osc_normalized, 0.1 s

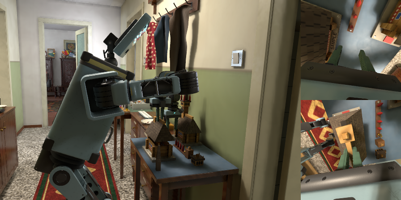R 374 0 212, 0 -1 -100, 100 1 0, 11. L 514 154 109, 0 0 -100, -100 -9 0, 48. Base. Camera -41 -1168 517, 29 94 -16, 96 -29 3

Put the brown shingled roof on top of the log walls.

[0.000, 0.000, 0.000, 0.000, 0.000, 0.000, 1.00, 0.000, 0.000, 0.000, 0.000, 0.000, 0.000, 0.13, 0.000, 0.000, 0.000]
